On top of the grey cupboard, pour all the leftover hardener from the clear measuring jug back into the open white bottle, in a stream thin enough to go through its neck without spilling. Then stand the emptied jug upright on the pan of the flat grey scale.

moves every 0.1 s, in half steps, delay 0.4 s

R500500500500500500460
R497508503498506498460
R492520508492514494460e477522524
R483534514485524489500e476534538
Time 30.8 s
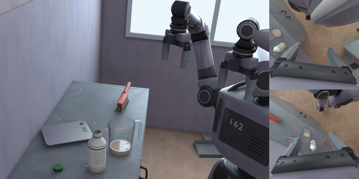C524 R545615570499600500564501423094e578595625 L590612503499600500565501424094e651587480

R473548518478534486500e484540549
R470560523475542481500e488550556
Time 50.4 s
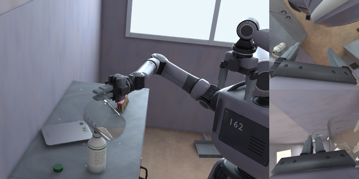C524 R473633521432499427504600495014e535638628 L590612503500600500565501424094e651587480

R490496519488500492500
R493498514491502496500
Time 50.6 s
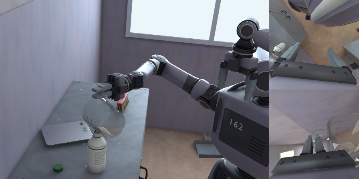C524 R471632523432498427507599491014e536640630 L590612503499600500565501424094e651587480

hold
R500500500498500498500
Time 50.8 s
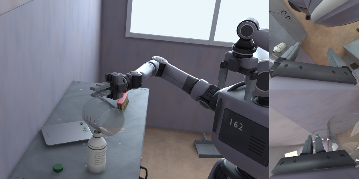C524 R470633526432496427510598485014e536643632 L590612503500600500565501424094e651587480

R500498500
hold
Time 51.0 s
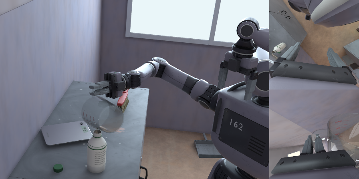C524 R469632528432495427513597481014e537644633 L590612503500600500565501424094e651587480

hold
hold
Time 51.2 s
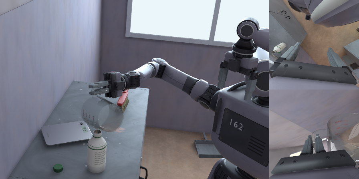C524 R468632529431494428514597478014e537645633 L590612503500600500565501424094e651587480

hold
hold
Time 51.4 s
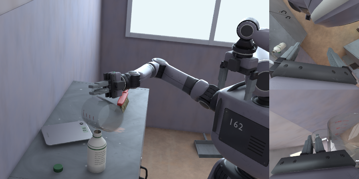C524 R468632529431494428514597478014e537645633 L590612503500600500565501424094e651587480

hold
hold
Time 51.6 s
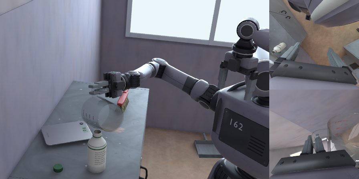C524 R468632529431494428514597478014e537645633 L590612503500600500565501424094e651587480

hold
hold
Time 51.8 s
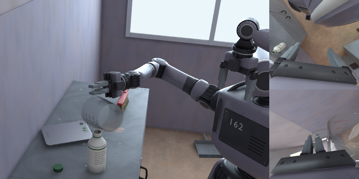C524 R468632529431494428514597478014e537645633 L590612503500600500565501424094e651587480

hold
hold
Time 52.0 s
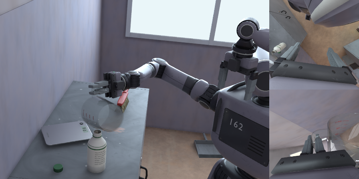C524 R468632529431494428514597478014e537645633 L590612503500600500565501424094e651587480

hold
hold
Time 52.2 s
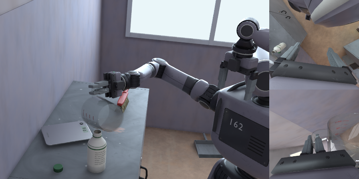C524 R468632529431494428514597478014e537645633 L590612503500600500565501424094e651587480

hold
hold
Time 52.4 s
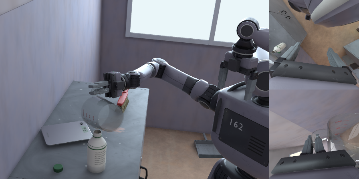C524 R468632529431494428514597478014e537645633 L590612503500600500565501424094e651587480

hold
hold
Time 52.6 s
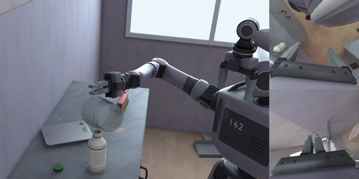C524 R468632529431494428514597478014e537645633 L590612503500600500565501424094e651587480

hold
hold
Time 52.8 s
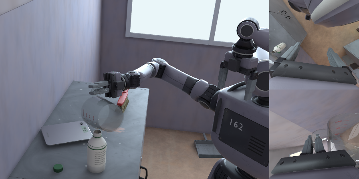C524 R468632529431494428514597478014e537645633 L590612503500600500565501424094e651587480

hold
hold
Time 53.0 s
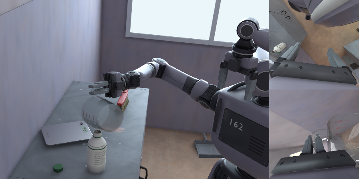C524 R468632529431494428514597478014e537645633 L590612503500600500565501424094e651587480

hold
hold
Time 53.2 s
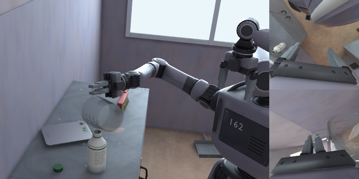C524 R468632529431494428514597478014e537645633 L590612503500600500565501424094e651587480

hold
hold
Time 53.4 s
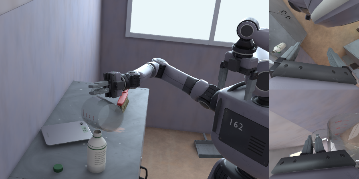C524 R468632529431494428514597478014e537645633 L590612503500600500565501424094e651587480

hold
hold
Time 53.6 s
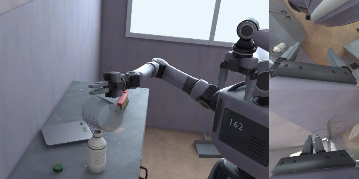C524 R468632529431494428514597478014e537645633 L590612503500600500565501424094e651587480

hold
hold
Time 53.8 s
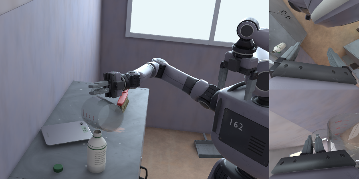C524 R468632529431494428514597478014e537645633 L590612503500600500565501424094e651587480

hold
hold
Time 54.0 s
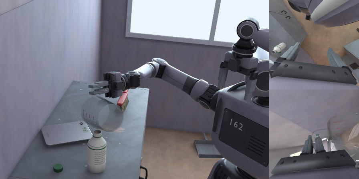C524 R468632529431494428514597478014e537645633 L590612503500600500565501424094e651587480

hold
hold
